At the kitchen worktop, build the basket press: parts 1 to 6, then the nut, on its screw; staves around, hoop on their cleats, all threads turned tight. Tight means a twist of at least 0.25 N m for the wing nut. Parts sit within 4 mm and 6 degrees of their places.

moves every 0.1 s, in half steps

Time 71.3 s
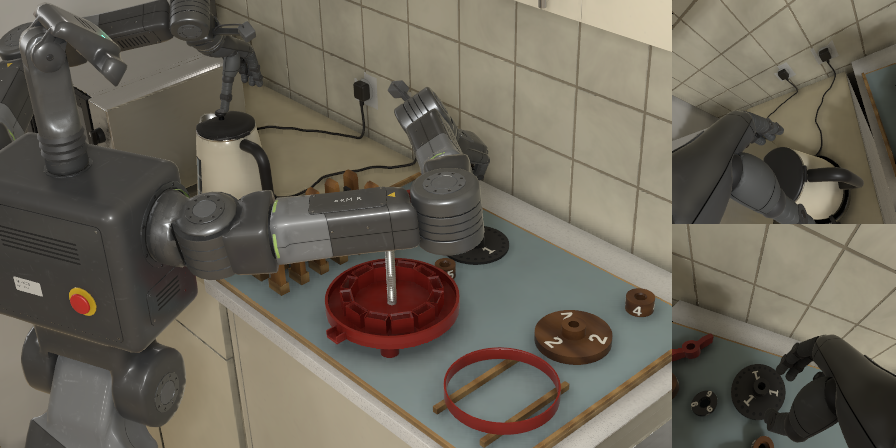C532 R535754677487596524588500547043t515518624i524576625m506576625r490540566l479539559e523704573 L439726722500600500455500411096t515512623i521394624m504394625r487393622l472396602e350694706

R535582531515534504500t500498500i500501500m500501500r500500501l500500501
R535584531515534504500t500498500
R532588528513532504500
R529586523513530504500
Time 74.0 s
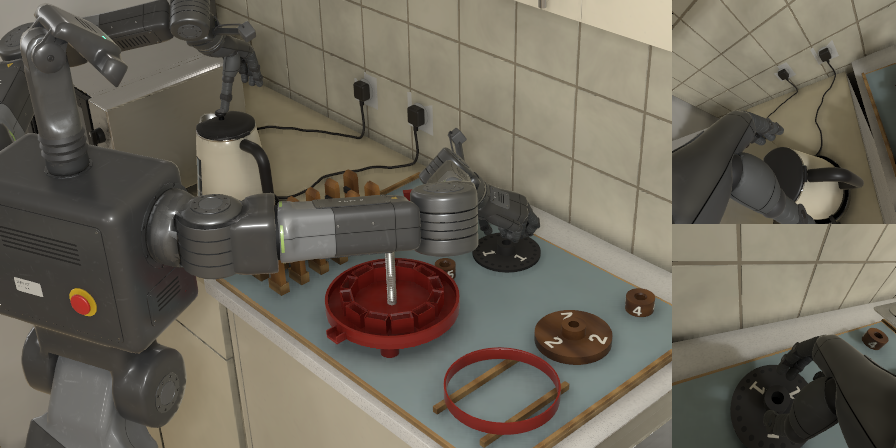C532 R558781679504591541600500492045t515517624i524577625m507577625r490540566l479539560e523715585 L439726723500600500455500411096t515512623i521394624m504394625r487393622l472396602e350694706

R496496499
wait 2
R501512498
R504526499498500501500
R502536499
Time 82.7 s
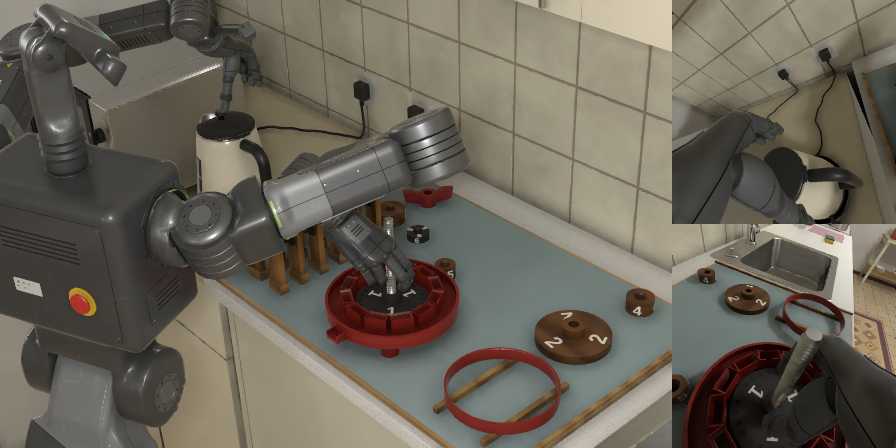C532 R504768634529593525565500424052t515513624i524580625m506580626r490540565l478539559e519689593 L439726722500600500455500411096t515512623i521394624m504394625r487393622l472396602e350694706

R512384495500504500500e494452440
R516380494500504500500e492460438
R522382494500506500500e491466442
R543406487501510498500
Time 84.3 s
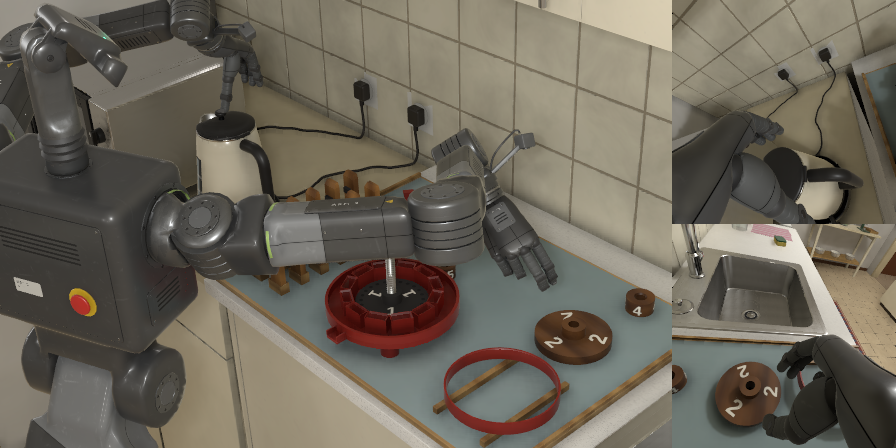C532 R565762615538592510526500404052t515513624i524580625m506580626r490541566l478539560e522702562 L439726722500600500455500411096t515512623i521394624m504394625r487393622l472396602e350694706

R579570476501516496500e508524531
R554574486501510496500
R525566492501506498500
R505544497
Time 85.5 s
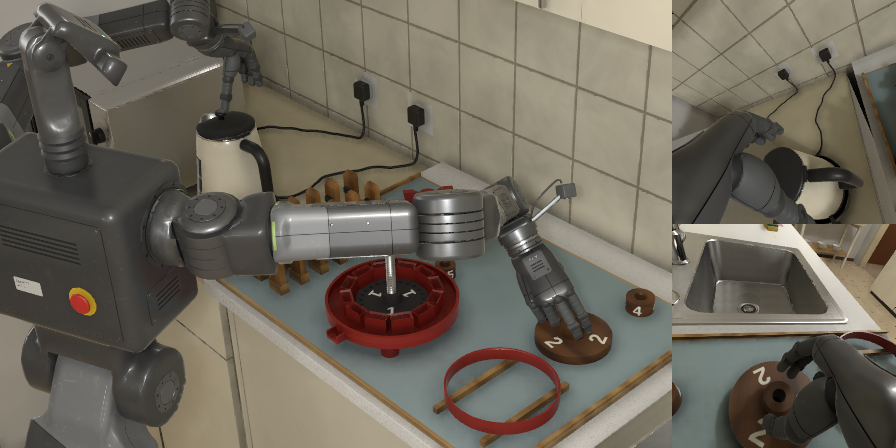C532 R577784612540591507517500402052t515513624i524580625m506580626r490541566l478539560e523708571 L439726723500600500455500411096t515512623i521394624m504394625r487393622l472396602e350694706

R498518499500498500500
hold
Rm501500500
hold
hold
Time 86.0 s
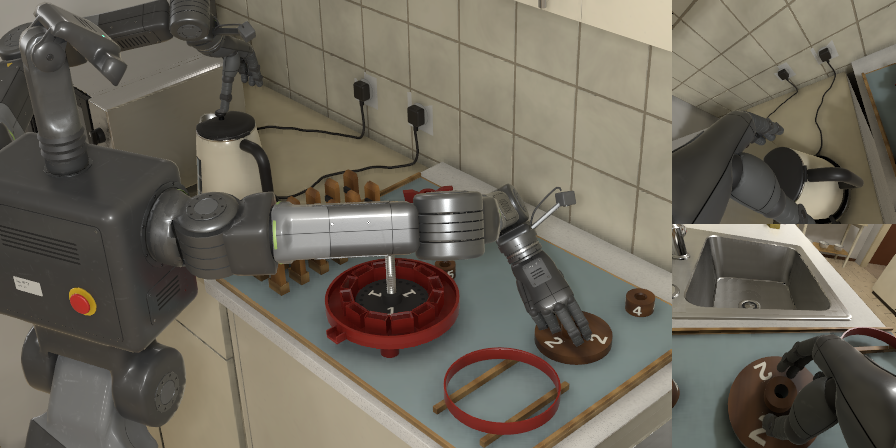C532 R577786612540591507518500402052t515513624i524580625m507580625r490541566l478539560e523708571 L439726722500600500455500411096t515512623i521394624m504394625r487393622l472396602e350694706

Rt500505500i500495500m500495500
hold
Rt500505500i500495500m500495500
Rt500504500i500495500m500495500
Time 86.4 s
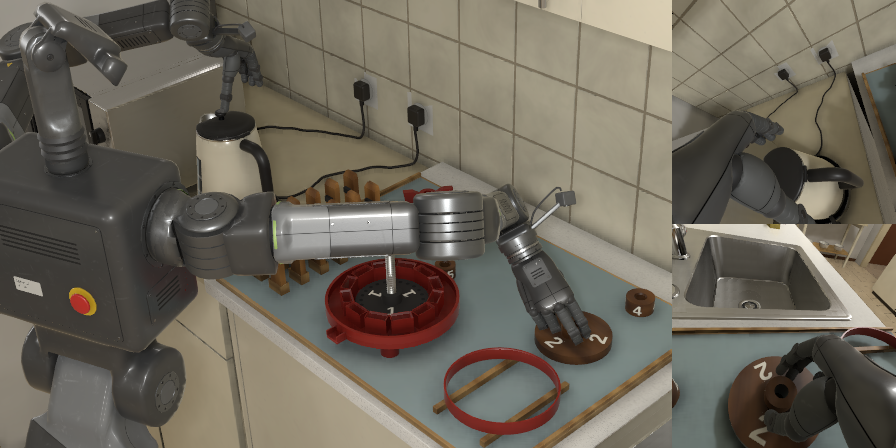C532 R577786612540591507518500402042t515518624i524575625m507575625r490541566l478539560e523708571 L439726722500600500455500411096t515512623i521394624m504394625r487393622l472396602e350694706

Rt500504500i500495500m500495500
Rt500504500i500495500m500495500
Rt500504500i500495500m500499500
R496498499t500499500i500495500
Rt500505499i500498499m500497499
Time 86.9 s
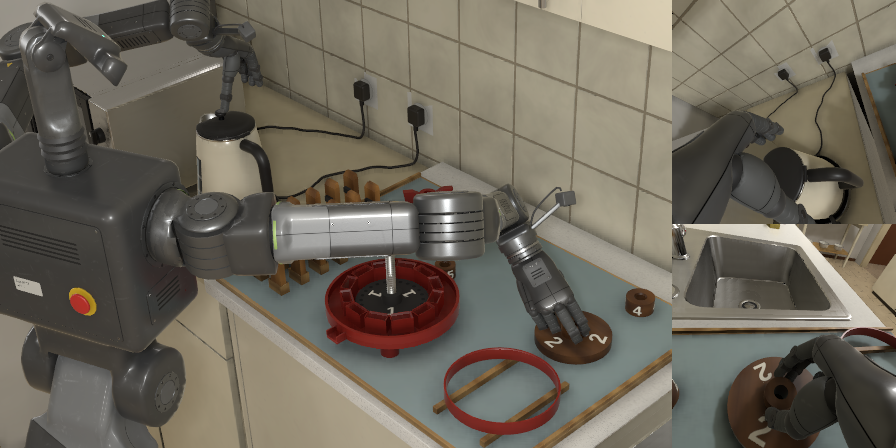C532 R577786612540591507518500402035t515520625i524569626m507572626r490541566l478539560e523708571 L439726722500600500455500411096t515512623i521394624m504394625r487393622l472396602e350694706

Rt501514497i499494498m499492497r500500498l501501498
Rt502522495i499492498m499489497r500500497
Ri499491498l501500497
R494484500i499490498r500500497l500500498
R491462502t501521495m500489497r500500497l500500498
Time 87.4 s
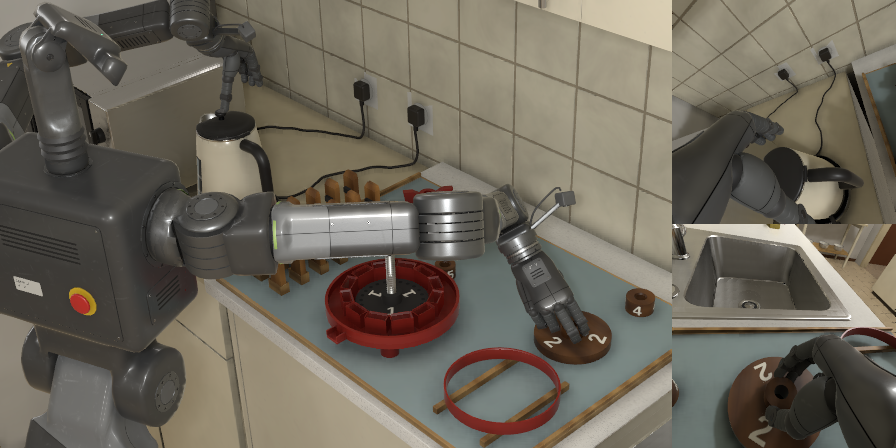C532 R577786612540592507518500402032t515523624i524569625m506570625r490540563l479539556e523708571 L439726723500600500455500411096t515512623i521394624m504394625r487393622l472396602e350694706

R478434506501496498500r500500497l500500498
R456416510501492498500t502522494m500489496r500500497l501501498
R435410517500486500500t502523493i498489497m500488496l500501498
R419412521500484500500r500501497l500501498
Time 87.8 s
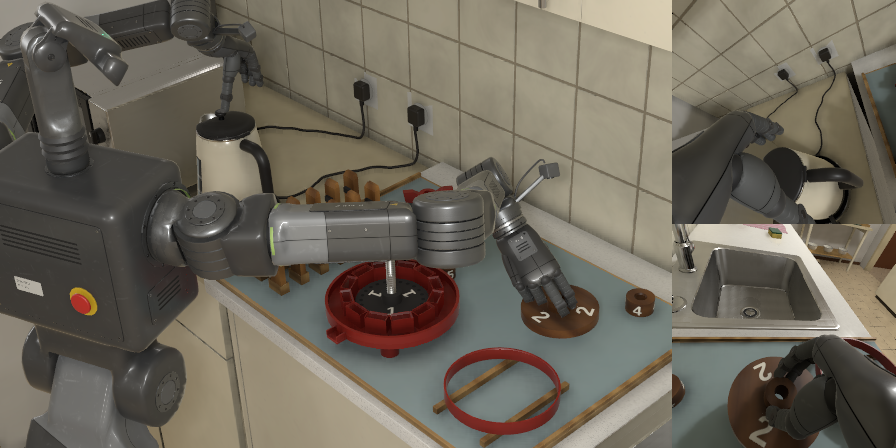C532 R570771614540591509523500403031t515523624i524568625m507570626r490540559l479540554e522705564 L439726722500600500455500411096t515512623i521394624m504394625r487393622l472396602e350694706

R414420524500484500500l500500498 L496498499
R412422525500482500500
R414424524500482500500m499488496r499501499l500501499
R419430523500484500500e497472503
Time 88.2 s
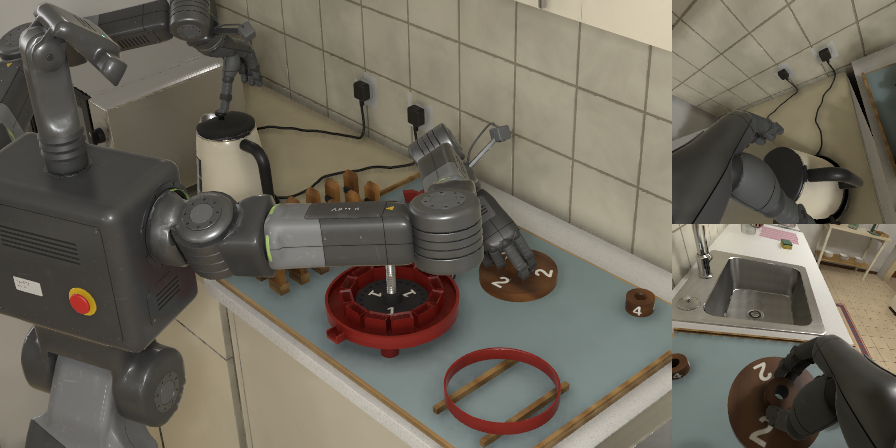C532 R553756619538591514535500406031t515523624i524568625m507570626r490541557l479541552e522703560 L439726722500600500455500411096t515512623i521394624m504394625r487393622l472396602e350694706

R421434522500486500500e495446511
R421430524498484499500r500501499l500500499e490422520
R414422524498482501500e485412523
R410420525499482502500e480414526
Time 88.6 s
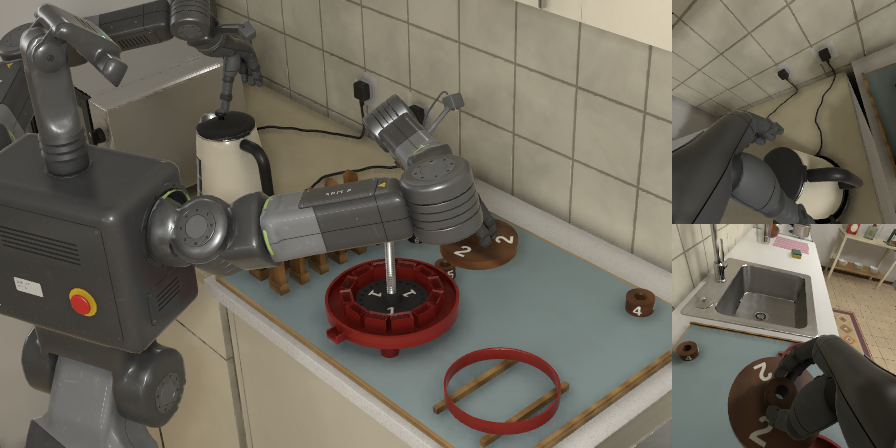C532 R538743624537591518545499411031t515523624i524569625m506570626r490543556l478542551e520690563 L439726722500600500455500411096t515512623i521394624m504394625r487393622l472396602e350694706

R408424524499484502500e478420527
R401434527500482500500e476424535
R397448527500480500500e474432542
R396472529499478502500e475444551
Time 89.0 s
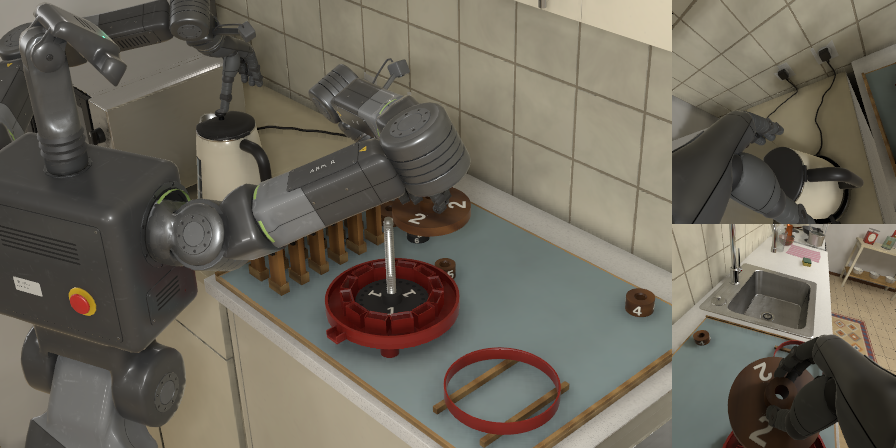C532 R519730629535591523556499417031t515523624i524569625m506570626r490543556l478541551e515675570 L439726722500600500455500411096t515512623i521394624m504394625r487393622l472396602e350694706

R405496528499480502500e478456556
R428518521499486502500
R454530514499492502500
R478524506
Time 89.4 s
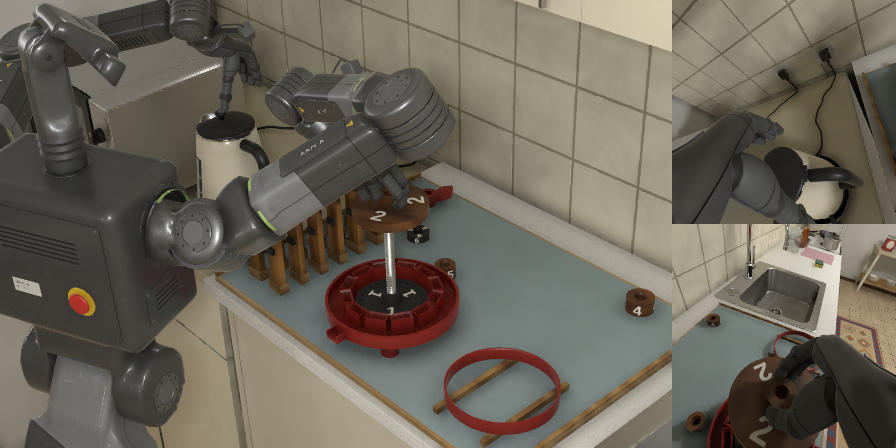C532 R504732633532591525564499423031t515523624i524569625m506570626r490543556l478541551e512669579 L439726723500600500455500411096t515512623i521394624m504394625r487393622l472396602e350694706

hold
hold
hold
hold
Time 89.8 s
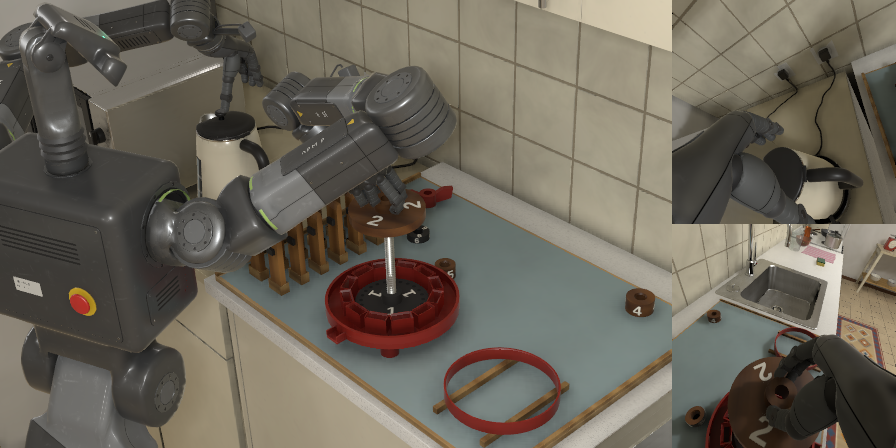C532 R504734633531592525564499424031t515523624i524569625m506570626r490543556l478541551e512669580 L439726722500600500455500411096t515512623i521394624m504394625r487393622l472396602e350694706

R498502501498498501500
R499508502496498501500
R500514500
R498516499
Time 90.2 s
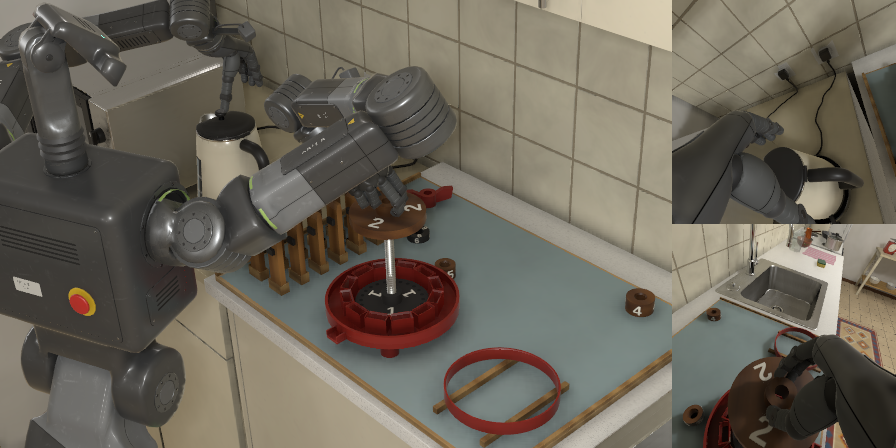C532 R504736634531592524565498424031t515523624i524569625m506570626r490543556l478541551e512670582 L439726723500600500455500411096t515512623i521394624m504394625r487393622l472396602e350694706

R496530499
R496548499
R498568499
R498578499e506526539
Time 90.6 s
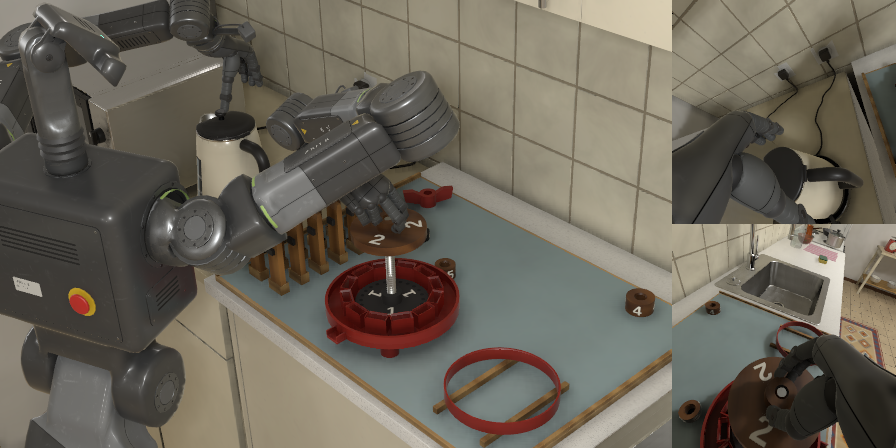C532 R504745634531592524565498424031t515523624i524569625m506570626r490543556l478541551e514674586 L439726722500600500455500411096t515512623i521394624m504394625r487393622l472396602e350694706

R496584499
R496584499
R496582499
R498572499
